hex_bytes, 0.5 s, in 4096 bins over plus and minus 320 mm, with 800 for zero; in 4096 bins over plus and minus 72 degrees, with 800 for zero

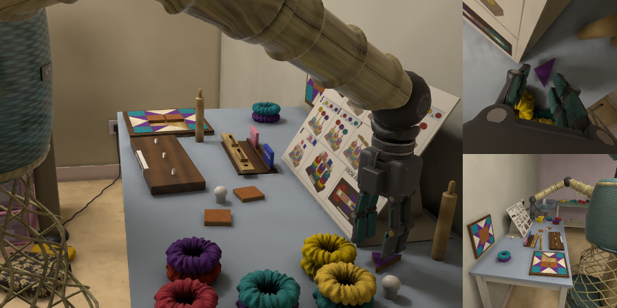R 253 424 746, 0 100 0, 63 0 -78, 46. Base. Camera 474, 1 36 93, 100 -3 0

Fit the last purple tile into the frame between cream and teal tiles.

80380185C80080080097A800800800
